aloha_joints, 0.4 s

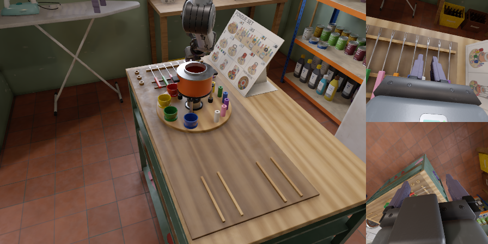R joints 25 -6 -14 79 1 -105 15, 554 -106 318, 0 0 -100, 0 -100 0, 94. L joints 9 27 -103 87 22 -20 -160, 110 -46 78, 26 -63 -73, -93 -38 0, 22. Torso joints 772. Base. Camera 95 1215 735, 3 -76 -65, -100 -4 0
[0.149, 0.472, -1.805, 1.516, 0.385, -0.356, -2.793, 0.24, 0.438, -0.113, -0.246, 1.380, 0.017, -1.832, 0.254, 1.00, 0.772, 0.000, 0.000, 0.000]

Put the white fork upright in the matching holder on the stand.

[0.147, 0.462, -1.803, 1.490, 0.380, -0.342, -2.783, 0.24, 0.438, -0.113, -0.246, 1.381, 0.017, -1.832, 0.254, 1.00, 0.772, 0.000, 0.000, 0.000]
